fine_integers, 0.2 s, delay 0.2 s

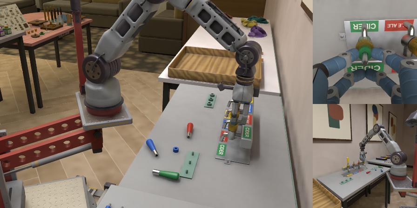R 737 -413 146, 1 0 -100, 58 82 0, 16, tips 18 -15 146, 18 16 146, -18 6 143, -18 -7 143. Base. Camera 129 -1254 700, 29 85 -45, 95 -31 2
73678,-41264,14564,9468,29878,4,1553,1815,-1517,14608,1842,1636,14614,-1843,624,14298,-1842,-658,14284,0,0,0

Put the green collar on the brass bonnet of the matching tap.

73690,-41276,14568,9469,29876,2,2976,1815,-2424,14641,1842,2546,14650,-1842,1869,14533,-1842,-1808,14522,2,0,-1
